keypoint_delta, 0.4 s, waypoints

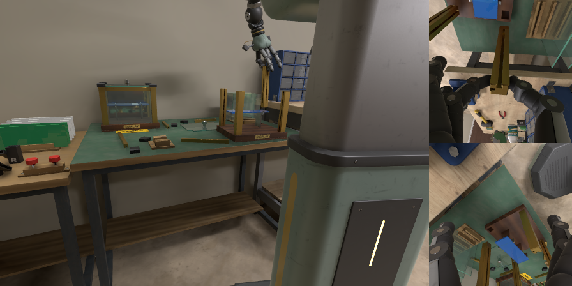R 451 -8 983, -13 99 2, -16 0 -99, 126, tips 0 -76 145, 23 103 129, 0 74 147, -23 102 129. L 244 -56 1081, 34 94 8, -35 4 94, 17, tips 0 18 144, 23 -78 145, 0 -17 146, -23 -78 145. Base. Camera 1027, 1 29 96, 100 -3 0

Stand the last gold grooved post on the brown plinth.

R500500500499500496501500504t500500500i500500500m500500499r500500500 L499570499506499487496500515t500480491i500500500m500530485r500499500 B500500500
